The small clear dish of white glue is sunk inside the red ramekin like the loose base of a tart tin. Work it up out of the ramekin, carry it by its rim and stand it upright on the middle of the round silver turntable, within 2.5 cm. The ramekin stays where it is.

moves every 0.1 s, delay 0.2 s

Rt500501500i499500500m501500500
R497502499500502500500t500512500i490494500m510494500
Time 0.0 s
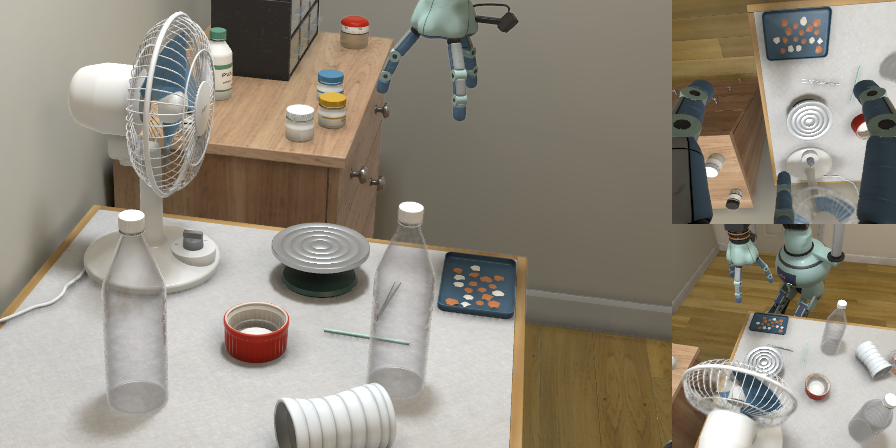C527 R544639636500600500432500427142t500418647i571541647m429541647e624553612

R494505497500505501500
R491508495501507501500t500510499i491495499m509495499
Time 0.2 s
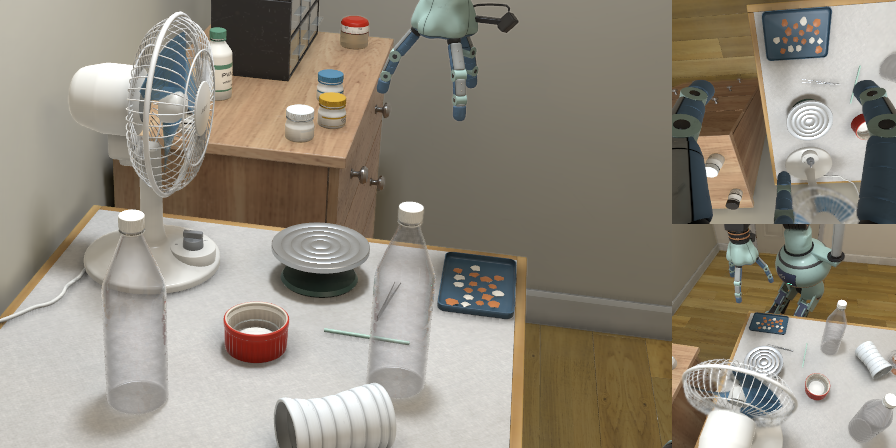C527 R543640635500600500430500428134t500425647i565537647m435537647e624554612

R489509494501509501500t500507499i491495499m509495499
R487510494501510502500t500506500i490495500m510495500
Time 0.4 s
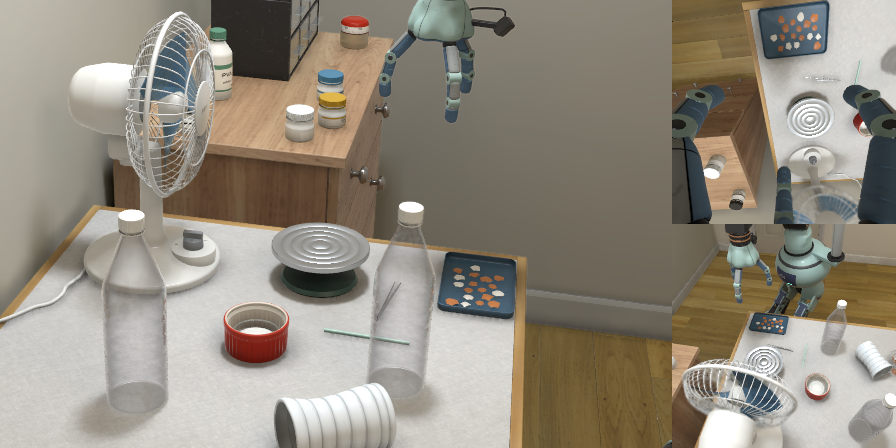C527 R541641634499600500426500432122t500431647i559534647m441534647e622554612

R487510493500511503500t500506500i490494500m510494500
R486511492500512503500t500506500i489494500m511494500
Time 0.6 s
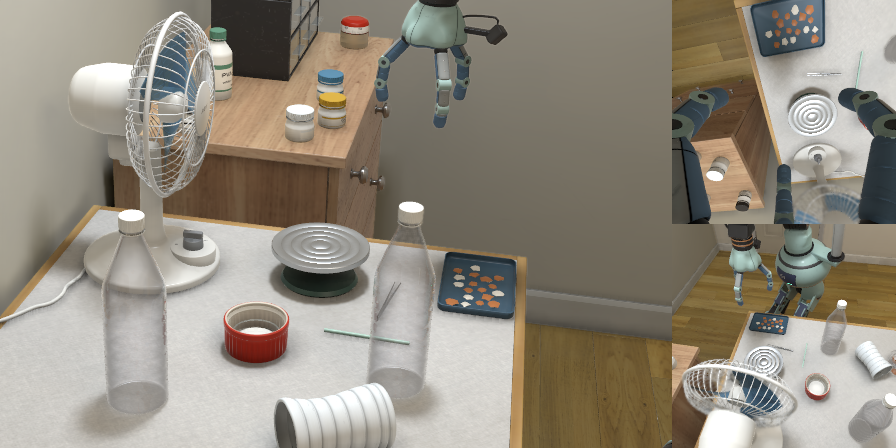C527 R539643633498600501422499437112t500434646i555532646m445532646e620556611

R485512491500512503500t500507500i490494500m510494500
R484512490500513503500t500508500i490494500m510494500
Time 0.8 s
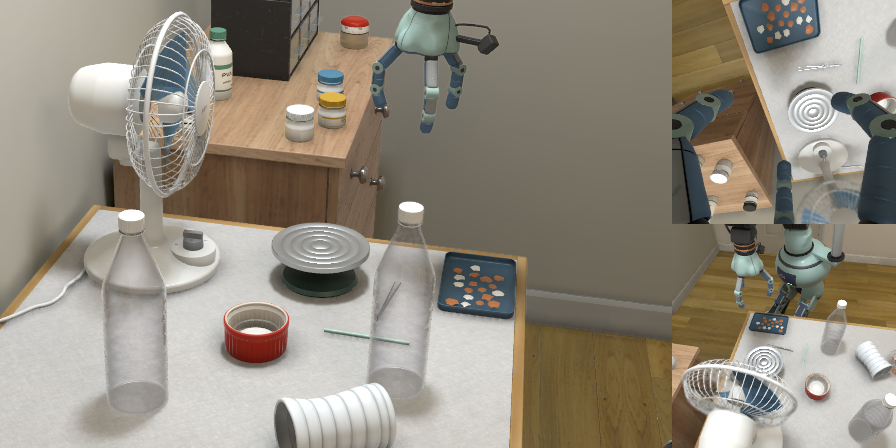C527 R536645631496600501417498444101t500438646i549528647m451528647e618557611

R483512488500514503500t500508500i490494500m510494500
R482512487500515504500t500509500i490494500m510494500
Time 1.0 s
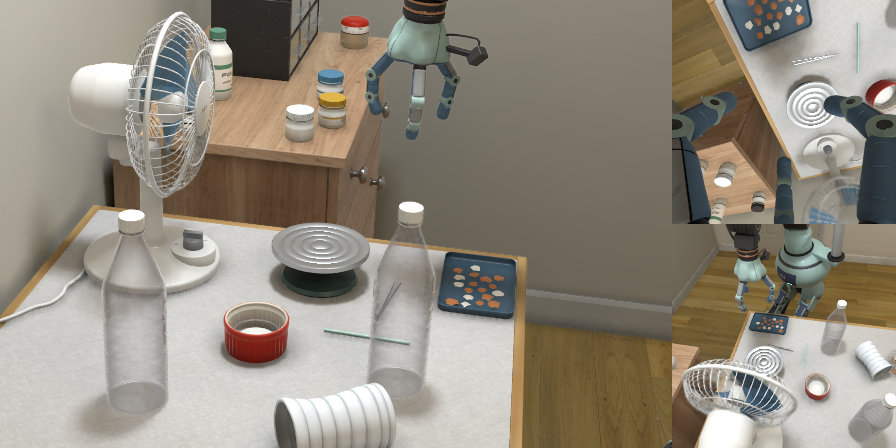C527 R531649629494600502411496455085t500444647i541524647m459524647e616558611

R482514487500515504500t500509500i490494500m510494500
R482513486499515504500t500511500i490494500m510494500
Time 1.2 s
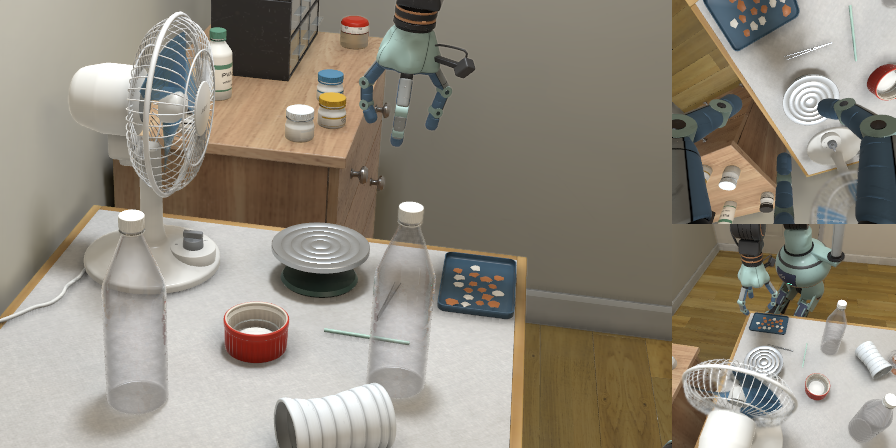C527 R528651627492600503407494463076t500448646i537521647m463521647e613560610

R482514485498516505500t500512500i490494500m510494500
R482514484498516505500t500512500i496497500m504497500
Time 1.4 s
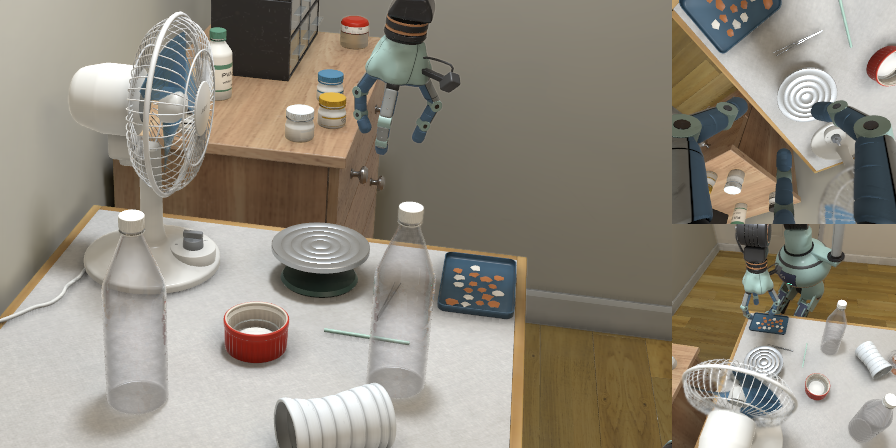C527 R524654624490599503404491475063t500454647i531518647m469518647e611562609

R482514483498516505500t500512500i496498500m504498500
R482514482498516505500t500503500
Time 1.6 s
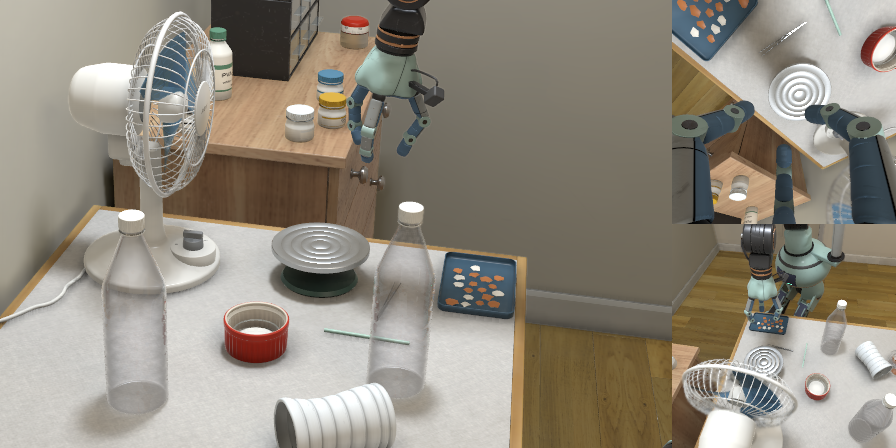C527 R520657620487599504402487487050t500462647i526515647m474515647e608564608

R483514481497516505500t500505498i489494496m511494496
R484515481496517505500t500505500i499499500m501499500
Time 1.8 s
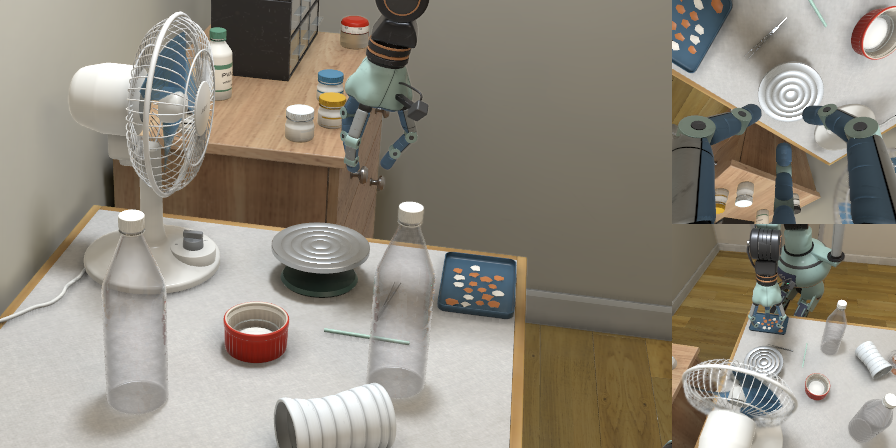C527 R516660616484599504401484499044t500468647i525515647m475515647e606566606

R484515480496516505500t500507499i493496498m507496498
R484515480496515504500t500512496i488493494m512493494
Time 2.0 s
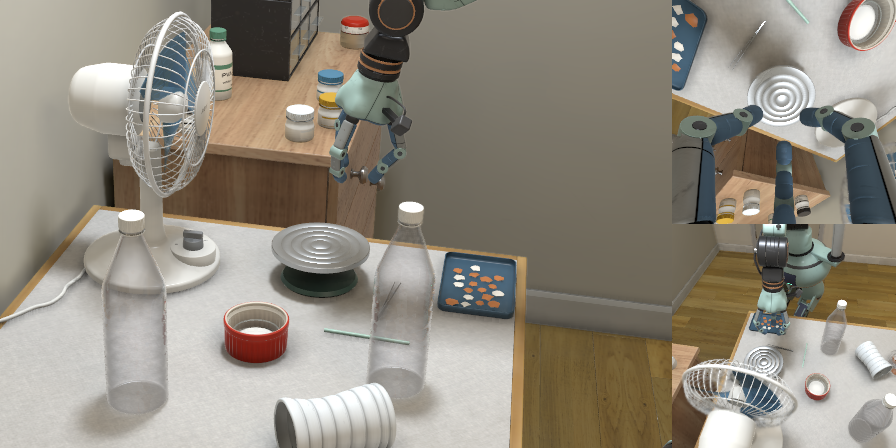C527 R512663612481598504403481513035t500470646i520512645m480512645e603568605

R486516480496515504500t500501500i499500500m501500500
R487517480496515504500t500497502i507504503m493504503
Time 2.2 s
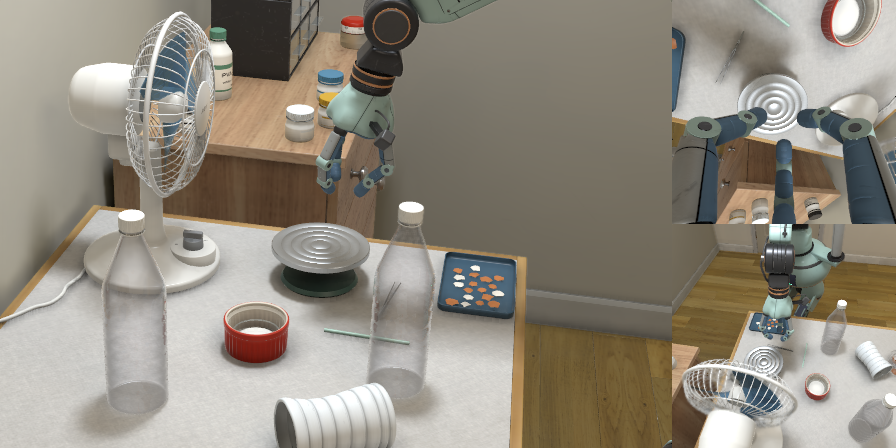C527 R508667608478598503406478525026t500475645i517510644m483510644e601570603

R488517480495514504500t500495503
R489517480495514503500
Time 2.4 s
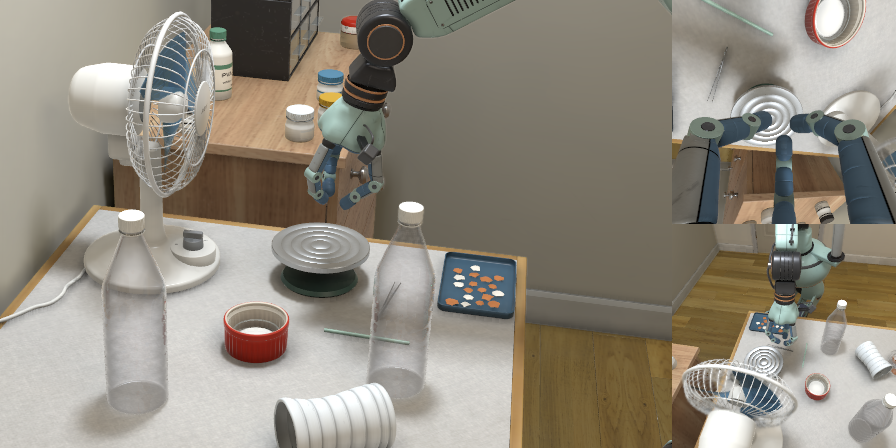C527 R504671602476597503411476539032t500474646i520511646m480511646e598572602

R490517480495513503500
R491518480495512503500
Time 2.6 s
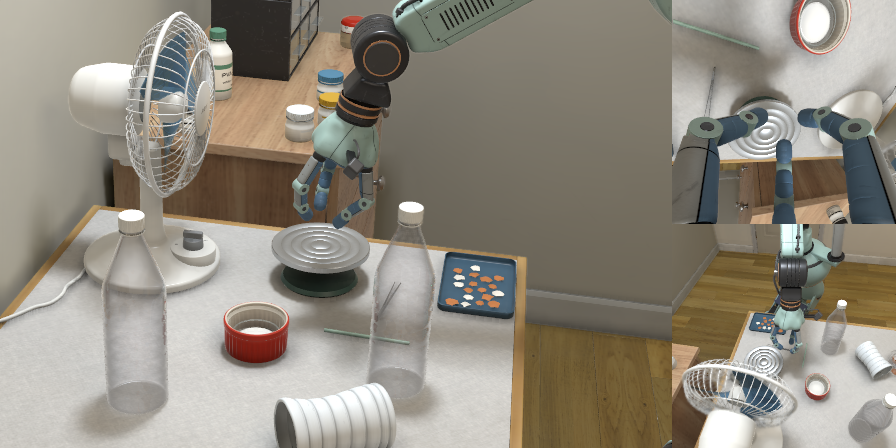C527 R503674599474597502415476547037t500473647i523513647m477513647e596575600

R493518482495512502500
R493517483496511502500
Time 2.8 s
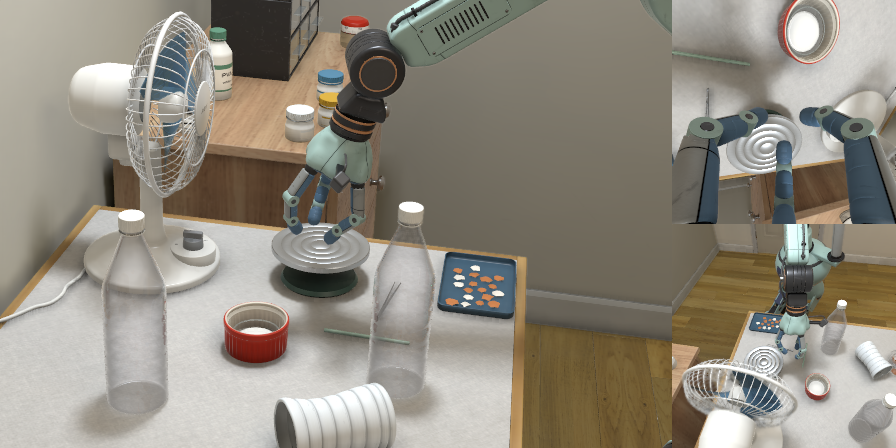C527 R500678594472596501420476555038t500473647i523514647m477513647e594577598

R494517483496510502500
R495517484496510501500
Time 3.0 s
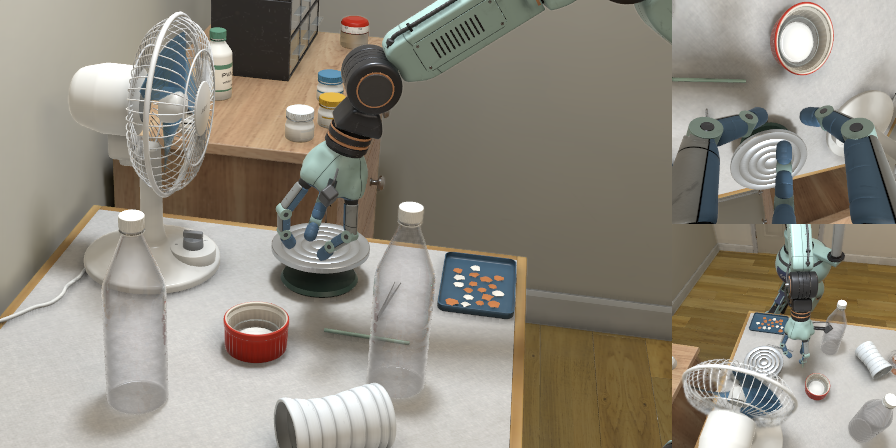C527 R498683589471596501427477565038t500473647i523514647m477514647e592580597

R496517485496509501500
R497516485496508501500
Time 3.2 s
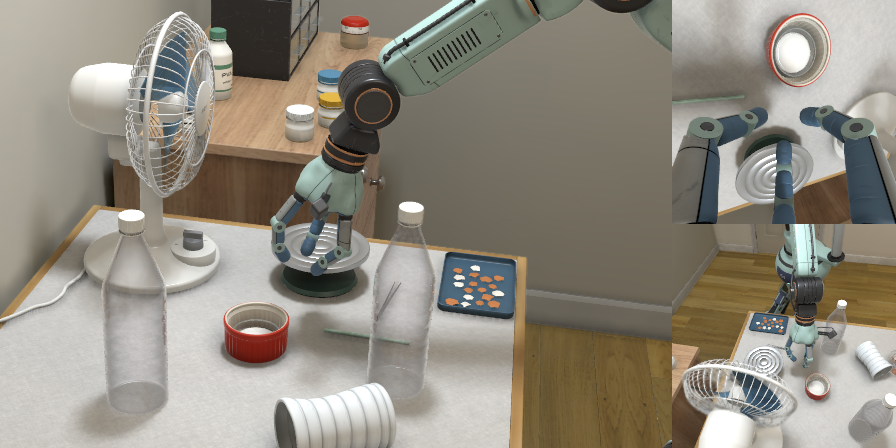C527 R497687586470596500432479571038t500473647i523514647m477514647e590582595

R499515486496507501500
R498514488497507501500
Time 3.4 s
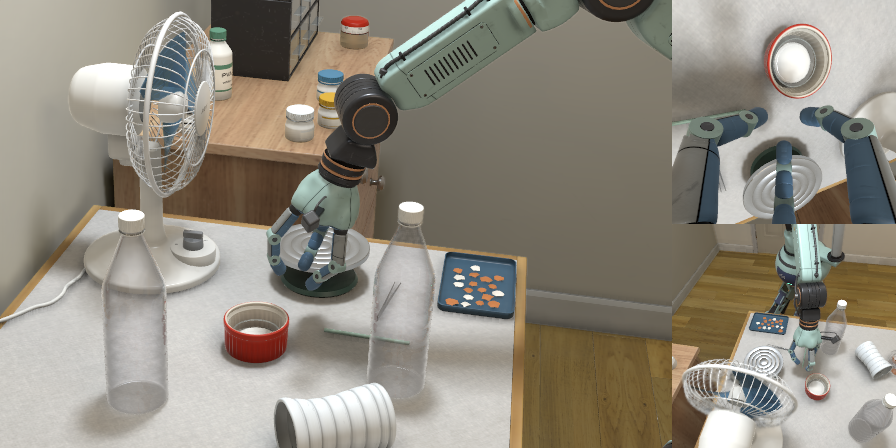C527 R497689584470595499436480574038t500473647i523514647m477514647e589584594

R499514490497506500500
R499512490497505500500
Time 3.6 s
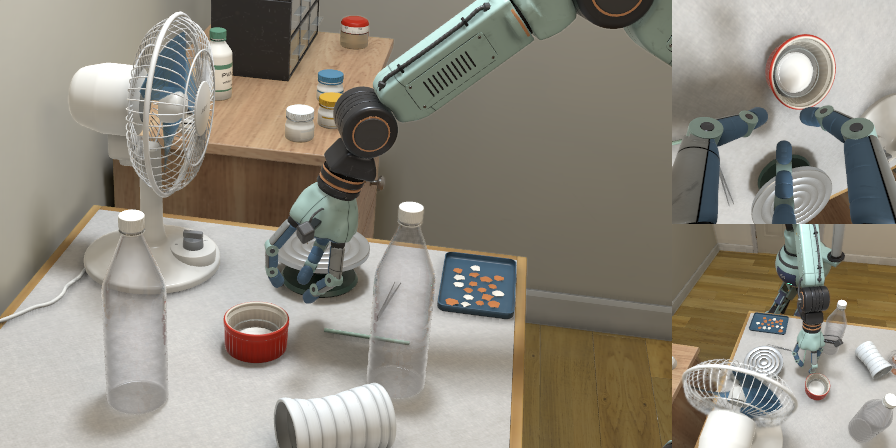C527 R496693580469595499441482579038t500473647i523514647m477514647e588586592

R500510491498505500500
R500507494499503500500
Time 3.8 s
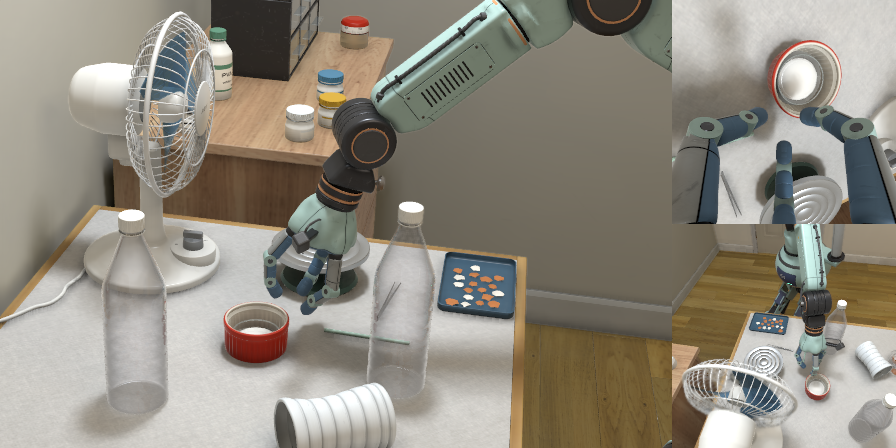C527 R496696578469595498444484581038t500473647i523514647m477514647e587588591

R500503498
hold
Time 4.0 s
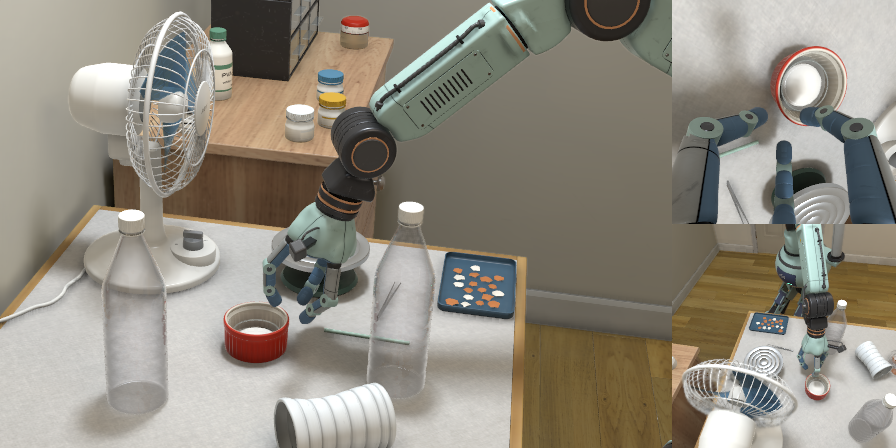C527 R496697577469595498446484582038t500473647i523514647m477514647e586589591

hold
R500501500
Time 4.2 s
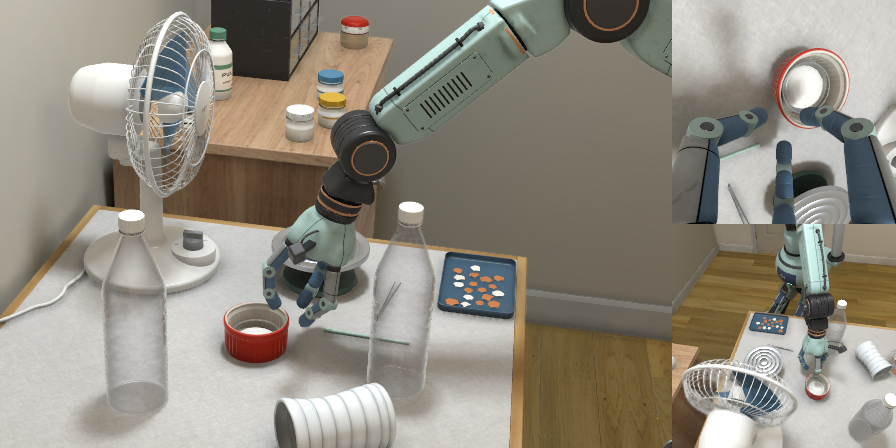C527 R496697577469595498446484582038t500473647i523514647m477514647e586589591

R503506496
R506511493500499500500
R506514494
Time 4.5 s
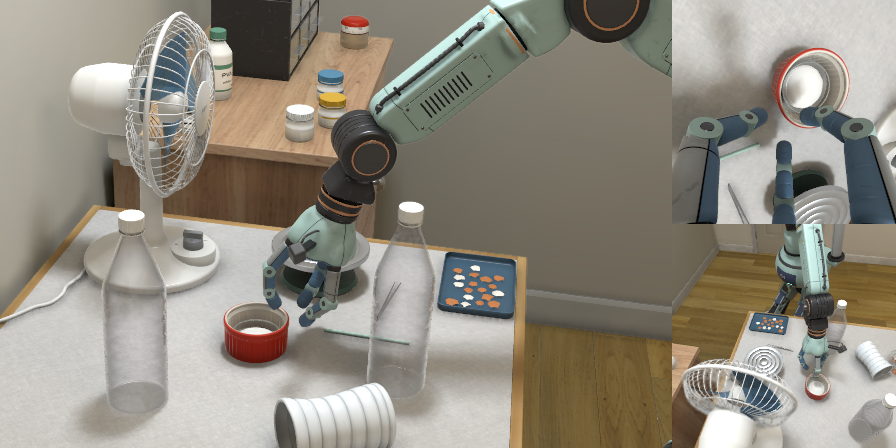C527 R496698577469595498446484582038t500473647i523514647m477514647e586589590

R503514498
R501512500
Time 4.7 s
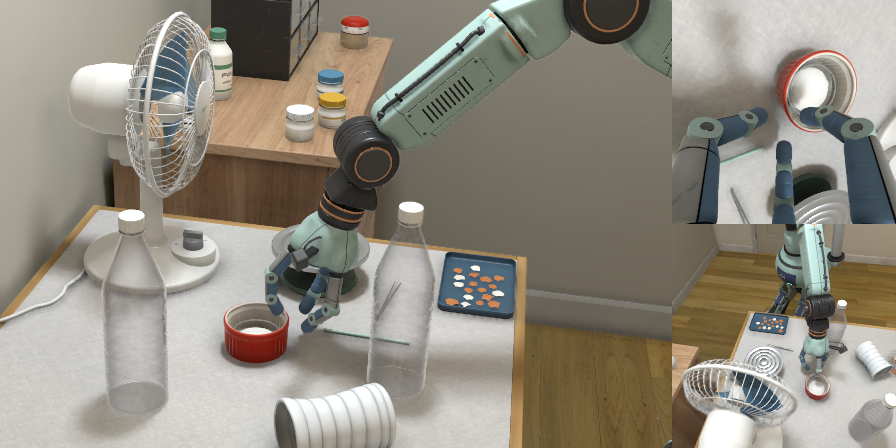C527 R498701575469595498445484582038t500473647i523514647m477514647e585590590

R501509500
R501507500
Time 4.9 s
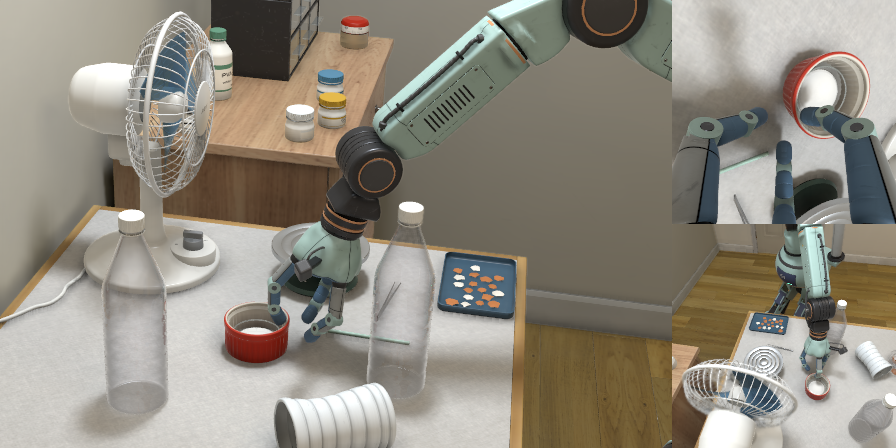C527 R498704575469595497445484582039t500473647i524514647m477514647e585591590

R500506500
R500505500
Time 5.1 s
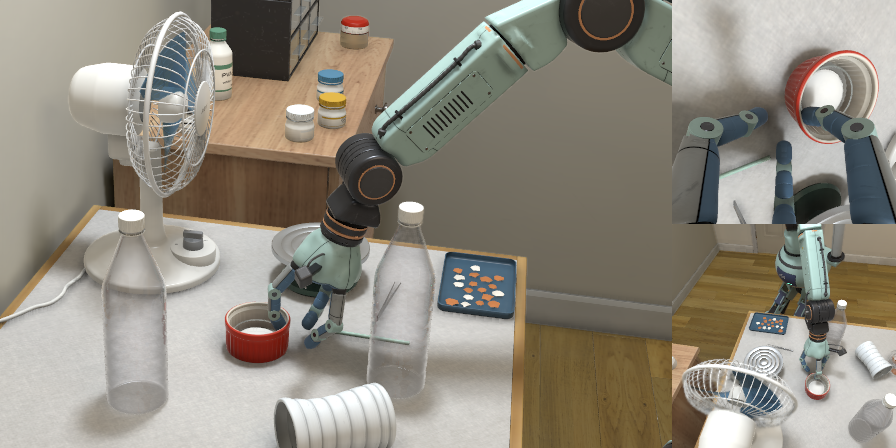C527 R498705575469595497445484582039t500473647i524514647m477514647e584592590

R500507500
R500508500
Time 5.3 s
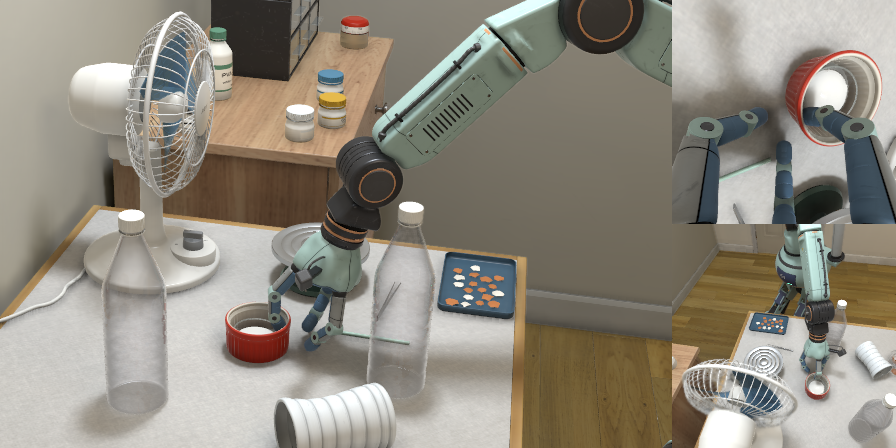C527 R498706575469595497445484582038t500473647i523513646m477514647e584592590

R500508501i502501501
R498508500
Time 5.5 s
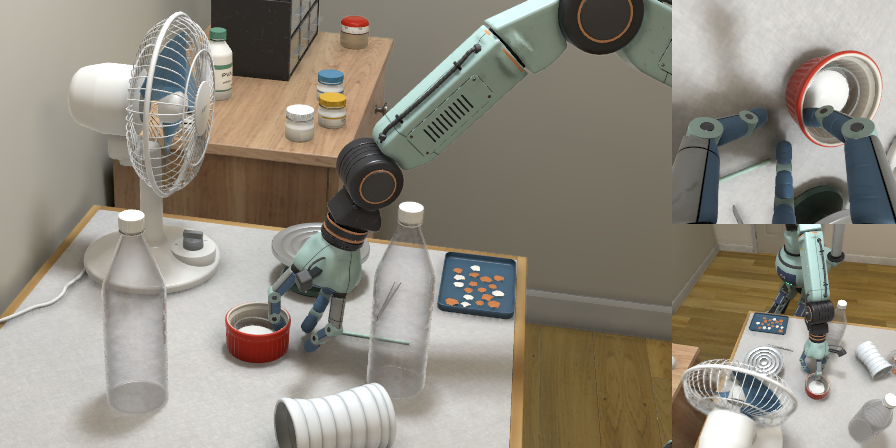C527 R498706575468595497445484582037t500473647i522513645m477514647e584593590

R495503499i501501501
R494501499
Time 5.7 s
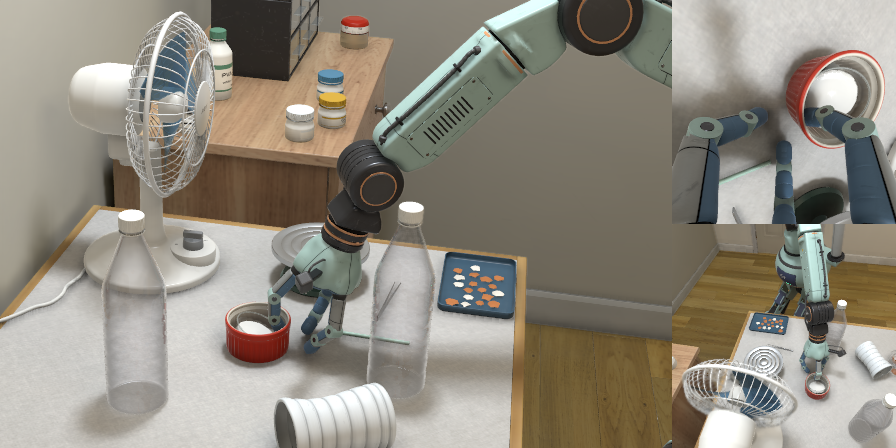C527 R498708575469595497445484582038t500473646i524514646m477514647e583594589

R493501500
R492501500
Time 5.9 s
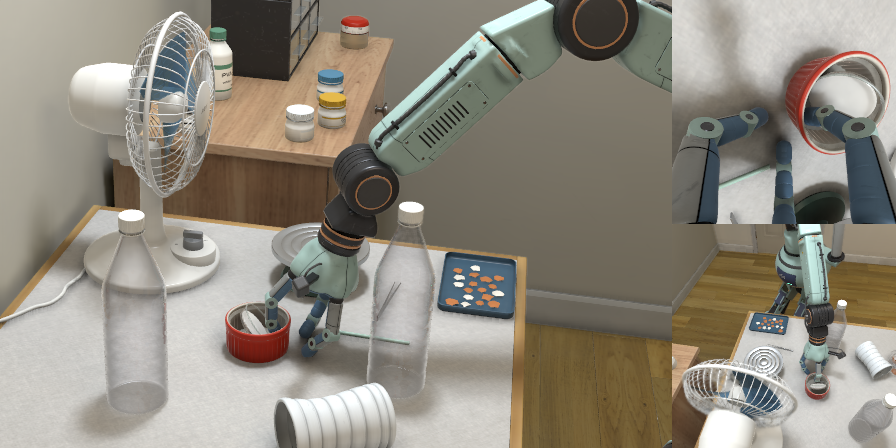C527 R497708575469595497445484582039t500473647i524514647m477514647e583595589

R491501499t500499500
R491501499
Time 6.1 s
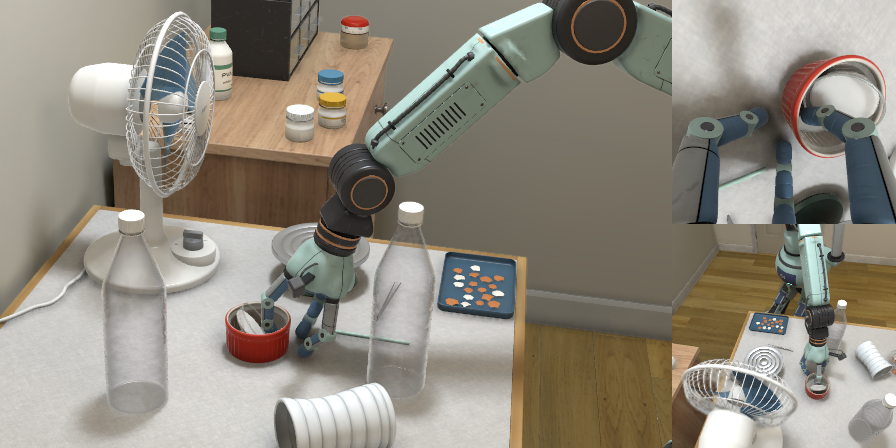C527 R495708575469595497445484582039t500473646i525514647m477514647e582597589

R492502499i499500500
R495502499
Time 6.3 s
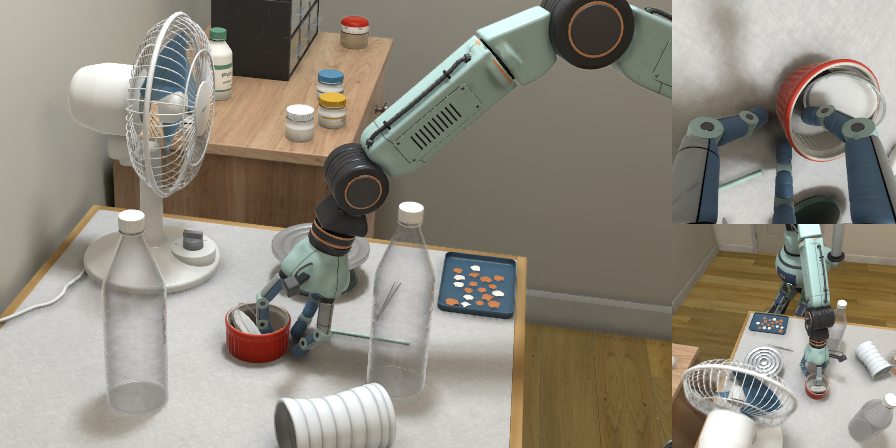C527 R493708574469595497445485582039t500473646i525514647m477513647e582598589

R496501500t500499501
Rm499501500
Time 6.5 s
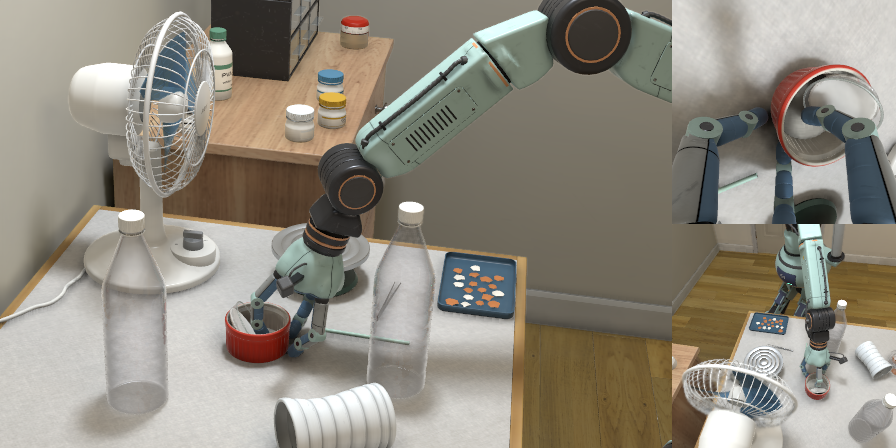C527 R492708574470595497445485582039t500473646i524514647m477513647e581599589

R499500500
R500494500
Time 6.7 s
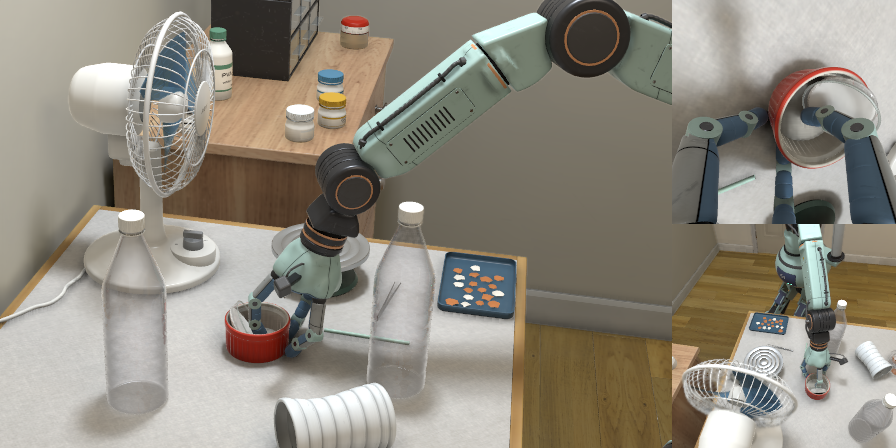C527 R491708574470595497445485582039t500473646i524514647m477513647e581600589

R501486500
R502474500502496502500
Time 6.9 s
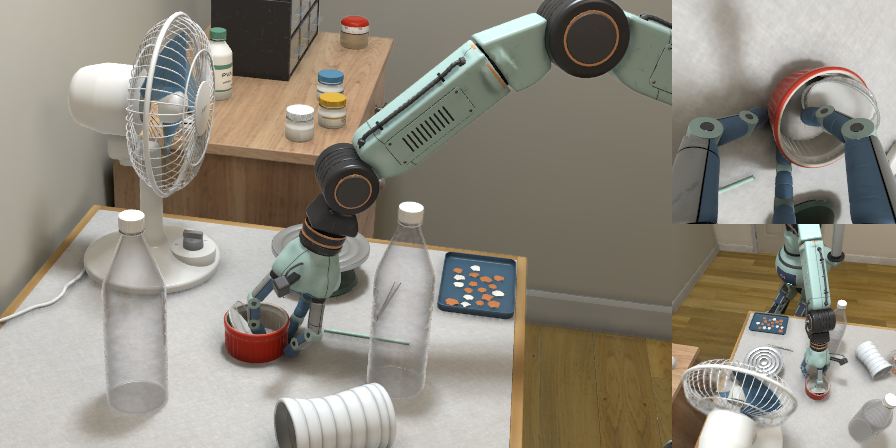C527 R491707574470595497445485582040t500472647i524514647m476514647e581599589

R502467500505489504500
R493471499512474509500
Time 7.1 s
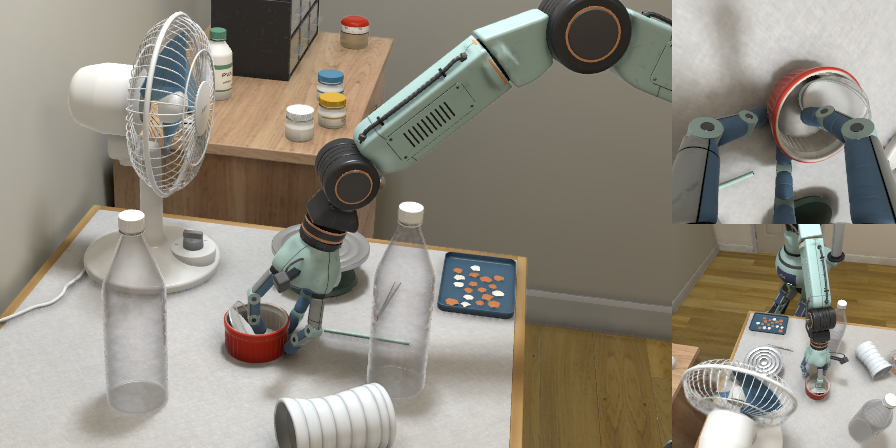C527 R492704574469595498444484581040t500472647i524514647m476514647e583595589

R483482498519460514500
R473492497523454516500
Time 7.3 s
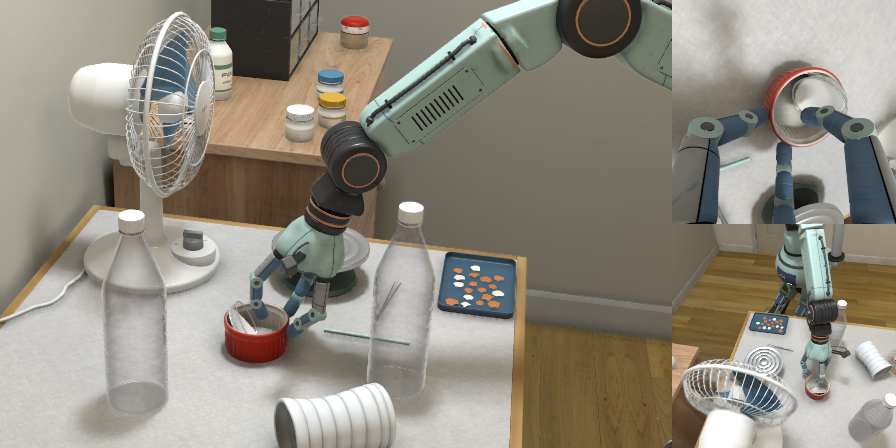C527 R491695574463593499431473567040t500472647i524514647m476514647e585590589

R469500497522455516500
R480503498513473510500
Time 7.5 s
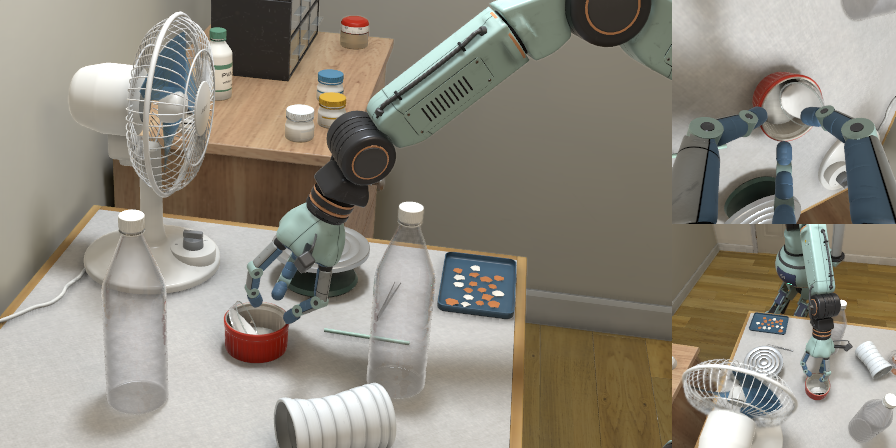C527 R486693574454589500420459543040t500472647i524514647m476514647e585590588

R493501500504491504500
hold
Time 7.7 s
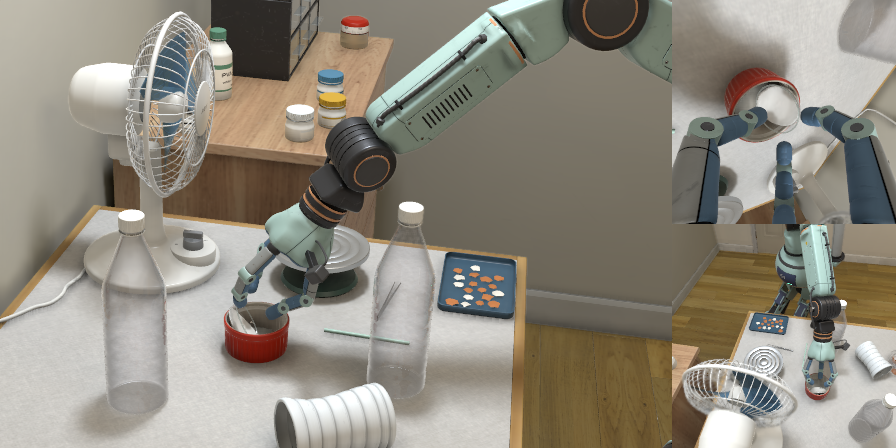C527 R480694573446584498416446510040t500472647i524514647m476514647e584592589

R500500500500500500500
hold
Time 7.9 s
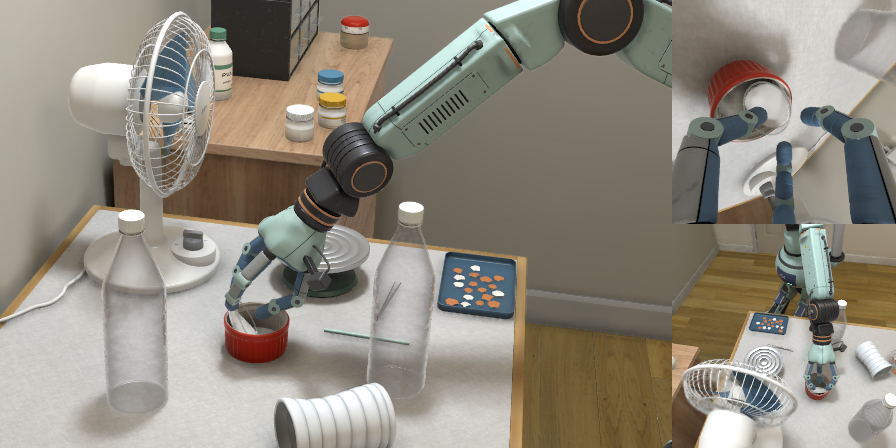C527 R479693573445583497417445507040t500472647i524514647m476514647e584592589

hold
R495503500503493503500t500506500i495497500m504497500
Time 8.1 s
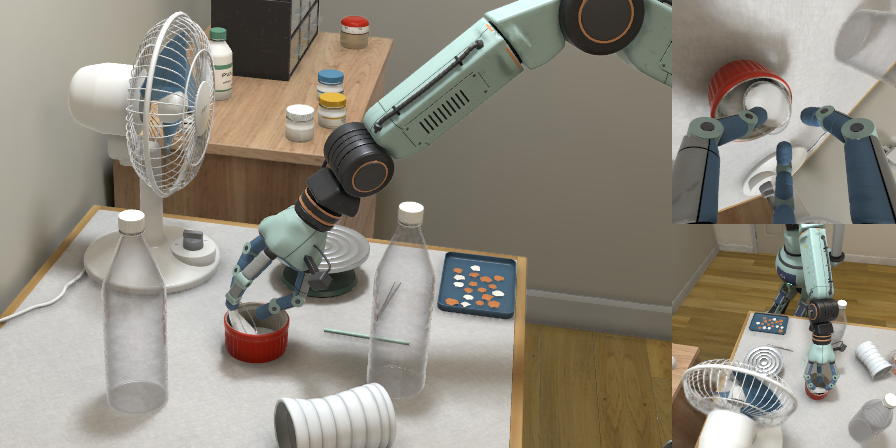C527 R479693573445583497417445507040t500472647i524514647m476514647e584592589

R491505499506487505500
R492507500505491503500t500506500i495496500m504497500
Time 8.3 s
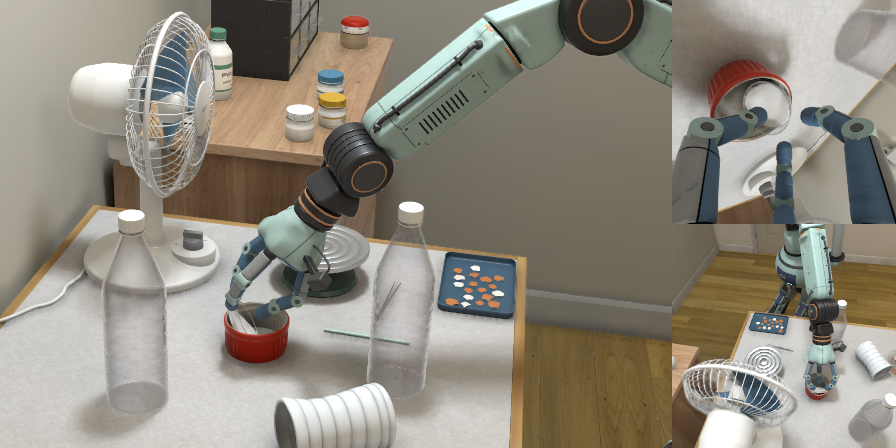C527 R479693573444583497417444505040t500472647i524514647m476514647e584593589

R495506500502497501500t500506500i495496500m505497500
R498504500500499500500t500506500i495497500m505498500
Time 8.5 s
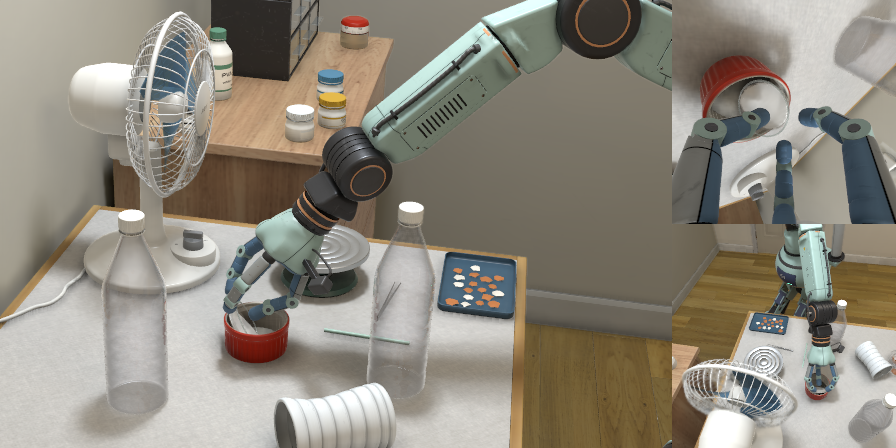C527 R477695573442581495419442494031t500477647i520512647m479512647e583595589

R499502500t500506500i494497500m505498500
Rt500506500i494497500m505497500
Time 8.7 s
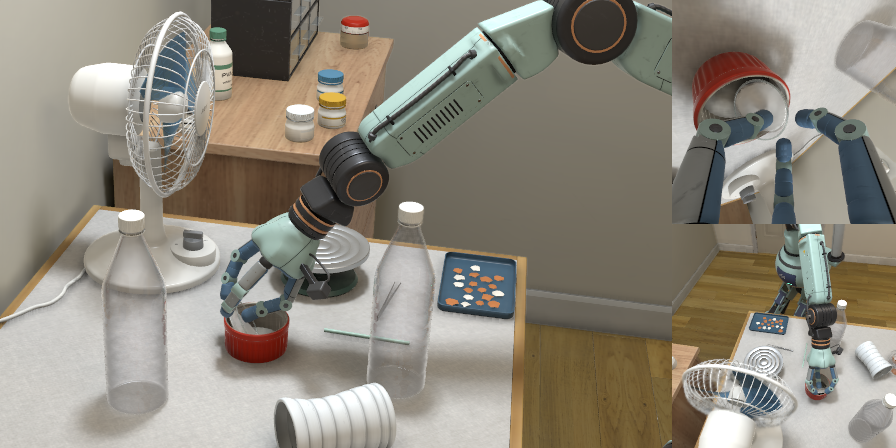C527 R476696573442581495419441493023t500481647i517509647m482510647e582596589

Rt500506500i494497500m505497500
Rt500506499i494497499m505497499
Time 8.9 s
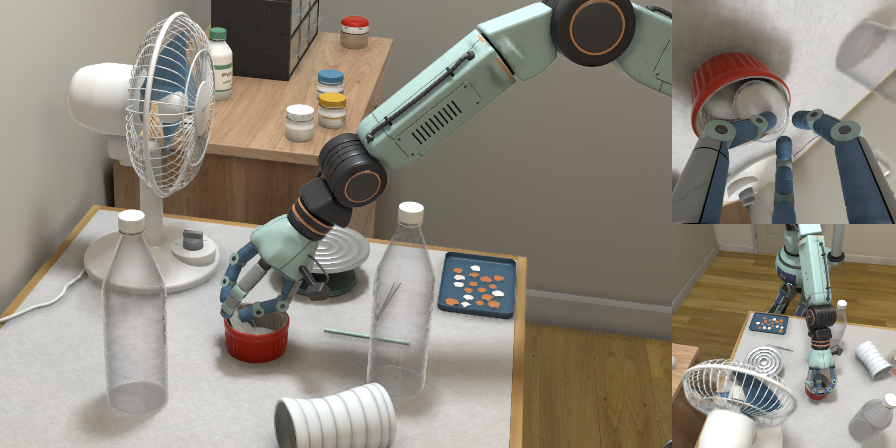C527 R476697573442581495419441493018t500484647i514508647m484510647e582596589

Rt500506499i494496499m505497499
Rt500506500i495496500m505497500
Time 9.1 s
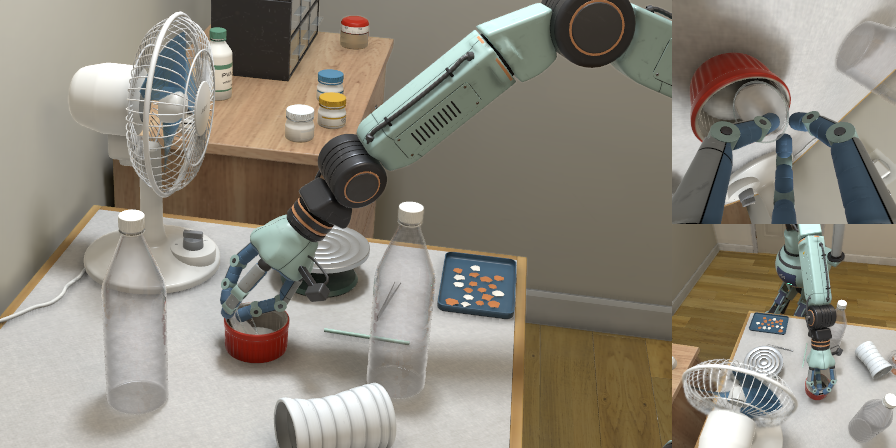C527 R476697573442581495419441493009t500489647i510506647m488507647e582596589

Rt500501500i499499499m500499500
Rt500508495i489493492m509494494
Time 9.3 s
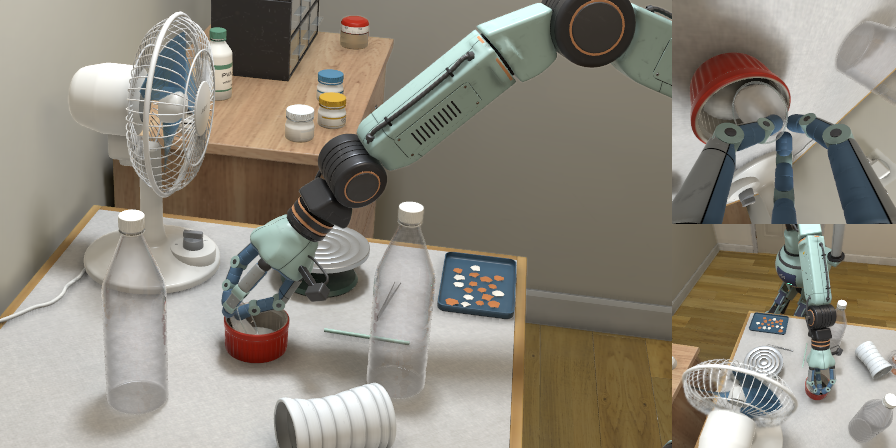C527 R476696573442581495419441493006t500490647i509506647m489507647e582596589

Rt500516489i479487484m519489486
Rt500521486i474484479m525486481
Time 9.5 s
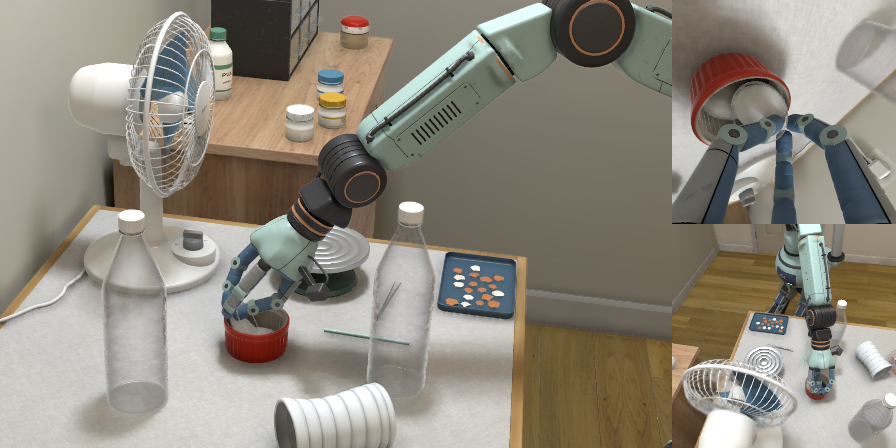C527 R476697573442581495419441493006t500490648i509506648m489506647e582596589

hold
Rm520487484
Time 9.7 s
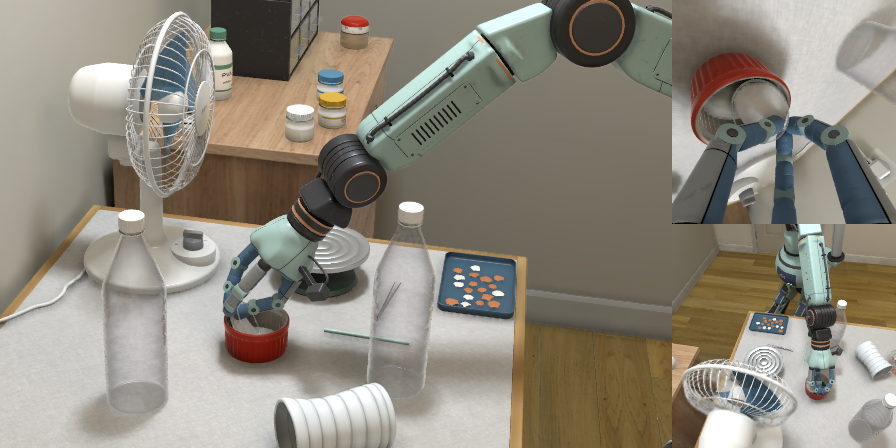C527 R476697573442581495419441493000t500492646i506505646m494505644e582596589

R499498501500500498500
R499494501501500495500
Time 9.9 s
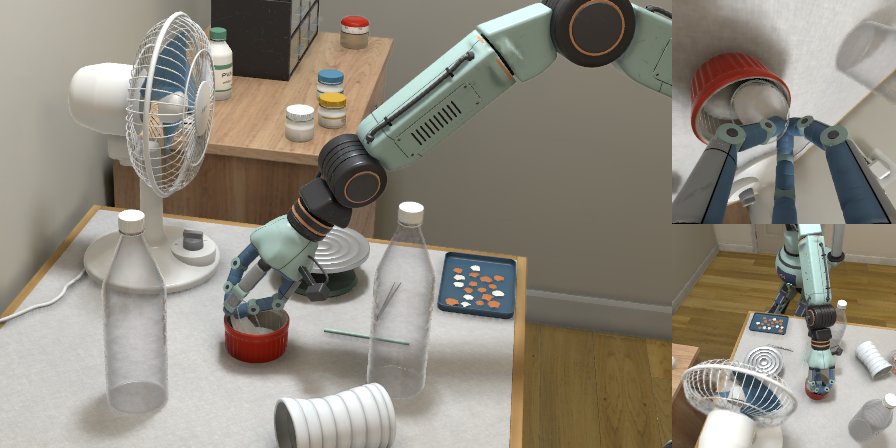C527 R476697573442581495419441493000t500492646i505505646m494505644e582596589

R500489501502499489500
R501483500502496483500
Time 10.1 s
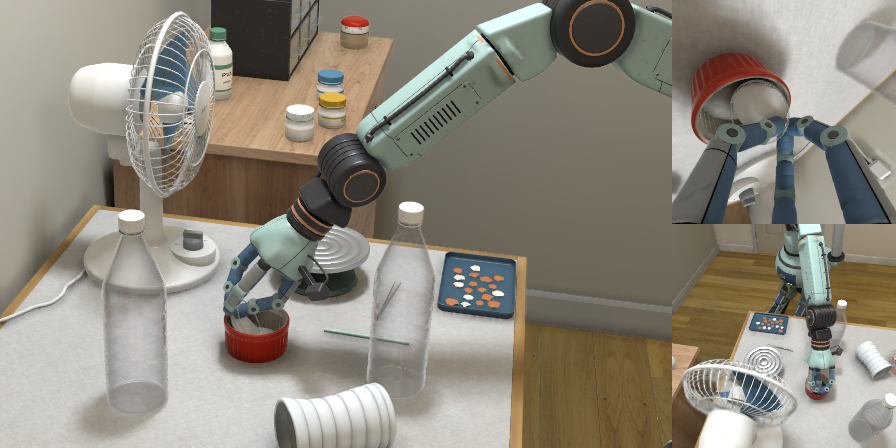C527 R475695573445583495417444492000t500492646i505505646m494505644e582597589

R504482500503492480500
R507484502504489480500
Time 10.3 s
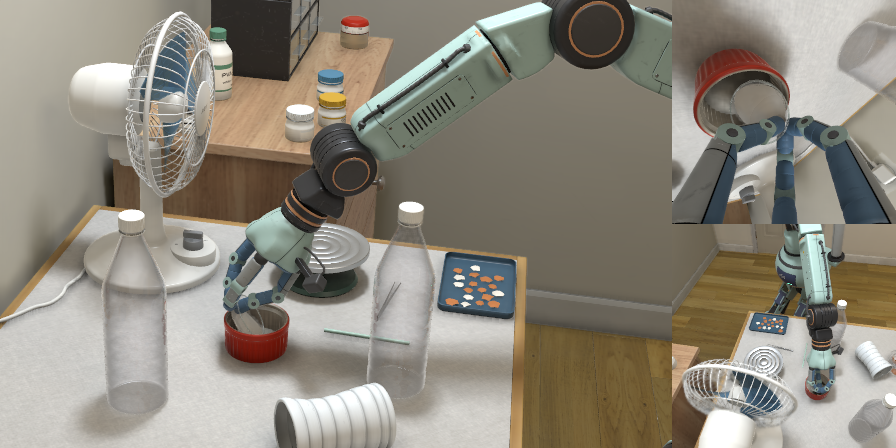C527 R476692573455589495411455489000t500492646i505505646m494505644e581599588

R510487503504489480500
R519489506507485480500
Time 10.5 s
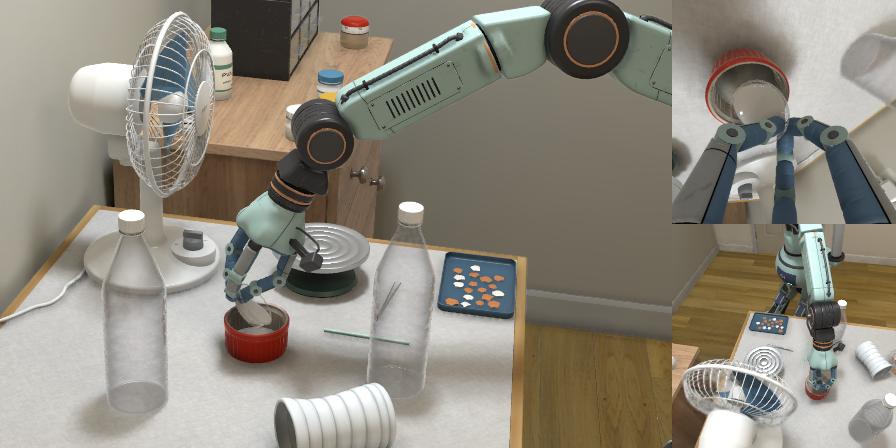C527 R478688574470595495407469481000t500492646i505505646m494505644e579604588

R531492511511480481500
R539495516513476480500
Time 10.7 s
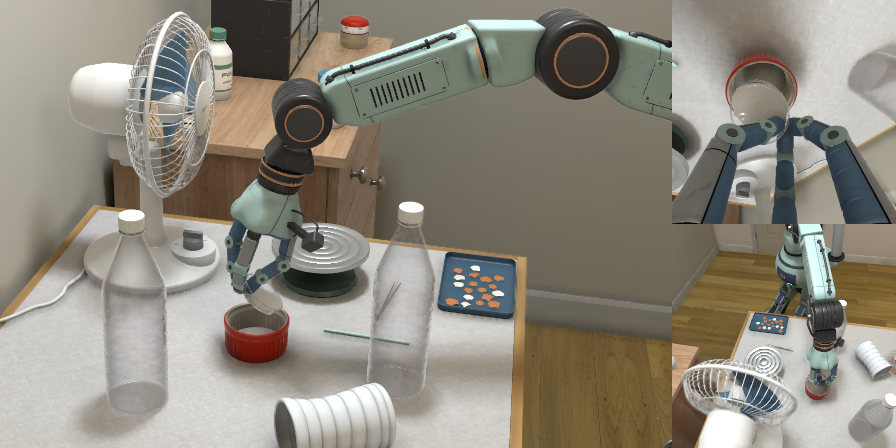C527 R480686574481598495406481473000t500492646i505505646m494505644e577613586

R544496520514473477500
R538499523513473480500
